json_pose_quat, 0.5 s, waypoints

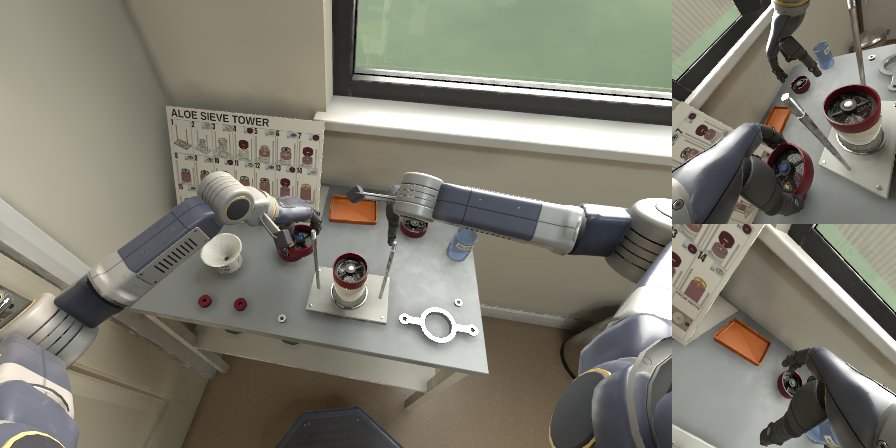R 536 -178 133, 1 0 -100, 97 -24 1, 92, tips 15 -7 124, 24 100 125, 6 100 125, -10 41 66, -21 39 60. L 508 40 130, 0 0 -100, -63 78 0, 70, tips 14 -5 125, 24 -90 125, 6 -90 126, -10 -42 56, -22 -42 51. Base. Head -5 52. Camera 109 -7 683, 62 -6 -79, -9 -100 0
{"right": {"position": [0.536, -0.178, 0.133], "rotation": [0.003, 0.788, 0.616, 0.004], "gripper": 0.092, "thumb": [0.015, -0.007, 0.124], "index": [0.024, 0.100, 0.125], "middle": [0.006, 0.100, 0.125], "ring": [-0.010, 0.041, 0.066], "little": [-0.021, 0.039, 0.060]}, "left": {"position": [0.508, 0.040, 0.130], "rotation": [0.001, 0.335, -0.942, -0.001], "gripper": 0.070, "thumb": [0.014, -0.005, 0.125], "index": [0.024, -0.090, 0.125], "middle": [0.006, -0.090, 0.126], "ring": [-0.010, -0.042, 0.056], "little": [-0.022, -0.042, 0.051]}, "base": [0.000, 0.000, 0.000], "head": [-0.089, 0.900]}

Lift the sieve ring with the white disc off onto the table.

{"right": {"position": [0.461, -0.096, 0.171], "rotation": [-0.001, 0.689, 0.725, -0.001], "thumb": [0.015, -0.008, 0.124], "middle": [0.006, 0.101, 0.125]}, "left": {"position": [0.471, 0.103, 0.060], "rotation": [0.001, 0.226, -0.974, -0.003], "gripper": 0.056, "thumb": [0.014, -0.015, 0.125], "index": [0.023, -0.084, 0.126], "middle": [0.006, -0.084, 0.125], "ring": [-0.011, -0.042, 0.056], "little": [-0.021, -0.041, 0.052]}}
